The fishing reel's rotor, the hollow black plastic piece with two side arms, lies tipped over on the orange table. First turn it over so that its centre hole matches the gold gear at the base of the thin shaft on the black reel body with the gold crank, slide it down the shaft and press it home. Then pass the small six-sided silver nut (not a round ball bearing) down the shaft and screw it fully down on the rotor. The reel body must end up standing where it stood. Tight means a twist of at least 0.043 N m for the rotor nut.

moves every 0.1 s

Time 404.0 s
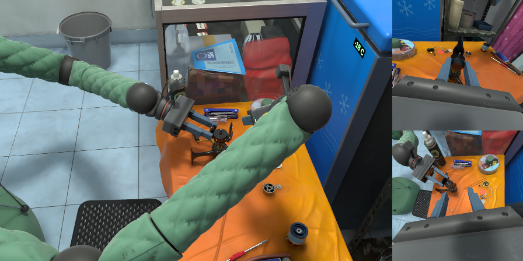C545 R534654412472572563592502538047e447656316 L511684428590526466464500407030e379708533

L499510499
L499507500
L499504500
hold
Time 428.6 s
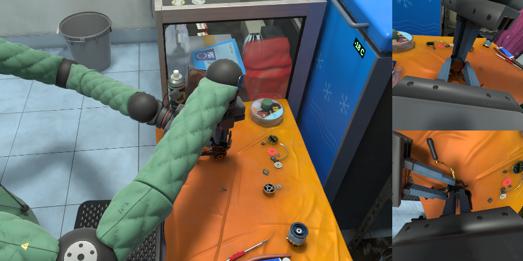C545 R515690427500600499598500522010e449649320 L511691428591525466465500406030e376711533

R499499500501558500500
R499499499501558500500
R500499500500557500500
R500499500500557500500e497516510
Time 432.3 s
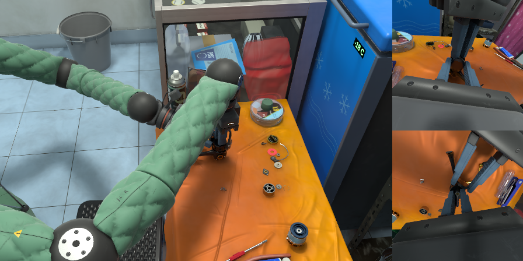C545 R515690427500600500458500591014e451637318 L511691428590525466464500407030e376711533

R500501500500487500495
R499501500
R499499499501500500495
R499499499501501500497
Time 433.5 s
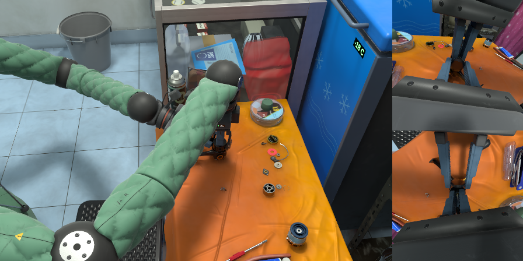C545 R515691427500600500519500598010e451640318 L511691428590525466464500407030e376711533

R499498499500557500497 L500499499
R499498500501558500497e499514506
R499498500501557500497
R499498500500558500497
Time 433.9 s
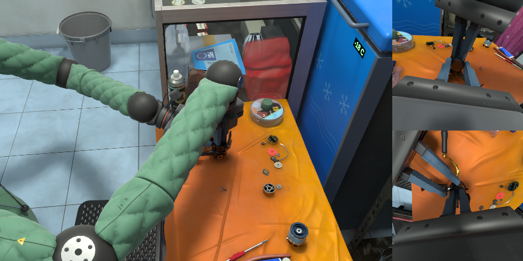C545 R515691427500600500586500551010e450644318 L511691428590525466464500407030e376711533

R499498500500558500497
R499498500501556500500
R499498500501556500500
R499498500500557500500e498515508
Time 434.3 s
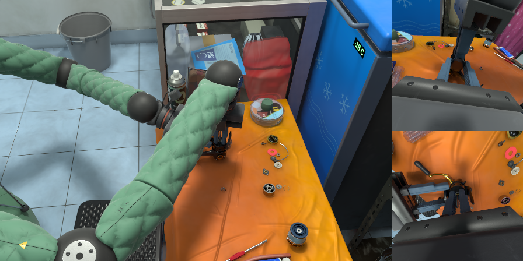C545 R515691427500600500596500471010e450647319 L511691428590525466464500407030e376711533

R499498500500558500500
R500498500500558500500
R500498499501556500500
R499498499501557500500
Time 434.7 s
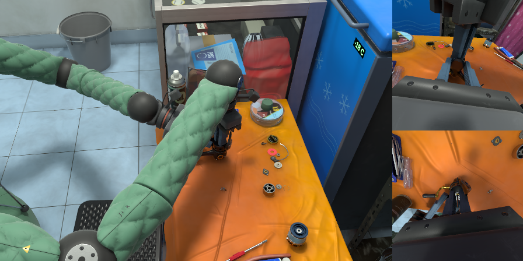C545 R515691427500600500542500409010e449652321 L511691428590525466465500406030e376711533

R499498499500558500500 L499500499
R499498500500557501500e497516511
R500498500500553500500 L500499499
R500498500500534500500
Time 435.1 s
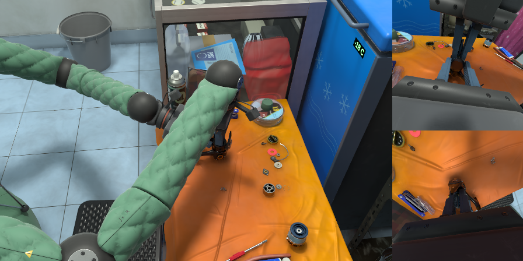C545 R515691427500600500462500408010e448657322 L511691428590525466464500407030e376710533

hold
R499498499
hold
R499498499500500500510
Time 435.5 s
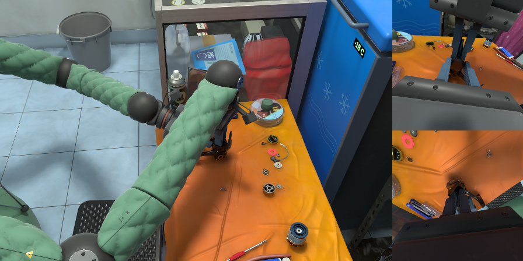C545 R515691427500600500452500412010e448658323 L511691428590525466464500407030e376710533

R499498500500500500504
R499498500500496500500
R499496499500477500500
R499494499500456500500
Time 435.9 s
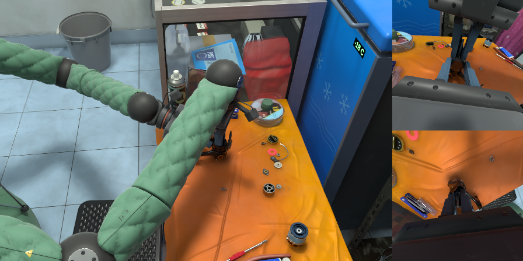C545 R515690427500600500473500404014e448657322 L511691428590525466464500407030e376710533

R500491499500445500500
R500489499501443500500
R500490499501444500500
R499492499500444500500e502492502
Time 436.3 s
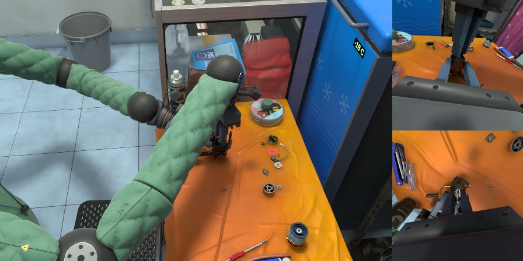C545 R515687427500600500552500415014e449650320 L511691428590525466464500407030e376710533

R499494499500442500500
R499496499500443500500
R500497499500442499500
R499499500500443500500
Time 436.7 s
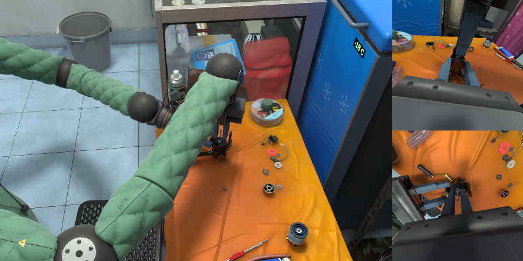C545 R515686427500600500598499483014e450645319 L511691428590525466464500407030e376710533

R499499500500442500500
R500498500501443500500
R499498499501443500500
R499498499500442500500
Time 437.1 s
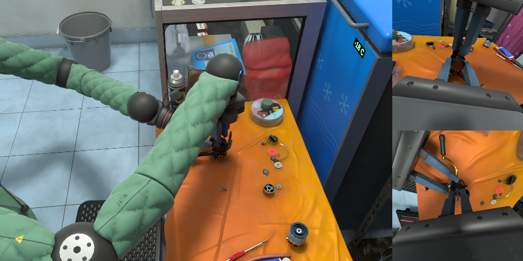C545 R515686427500600500579500562014e451641318 L511691428590525466464500407030e376710533

R500500499500443500500e501500505
R500502500500443500500
R499506499500443500500
R499506499500444500500
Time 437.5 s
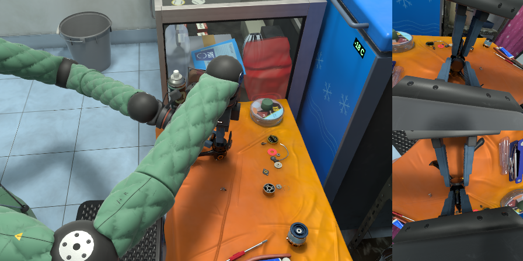C545 R515688427500600500508500600014e451639318 L511691428590525466464500407030e376710533

R499506499500442500500
R499504500500446499500
R499503499500466499500
R500501499500488500495
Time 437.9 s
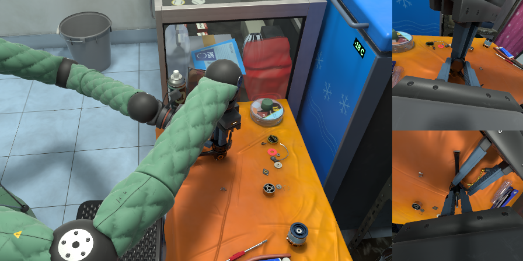C545 R515690427501600500448500586014e451638318 L511691428590525466464500407030e376710533

R500500499
R499499500500500500497
hold
R499499500500504500497
R499499500501523500497
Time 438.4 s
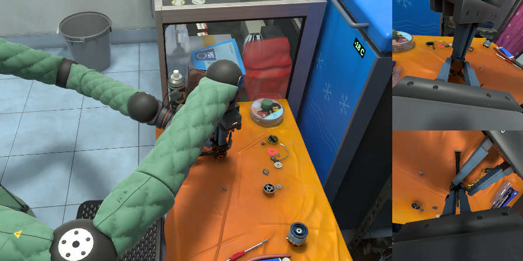C545 R515690427500600500450500586010e451638318 L511691428590525466464500407030e376710533

R499499500501544500497
R499499500500555500497
R499499500500556500497
R499499500501556500497e499514506
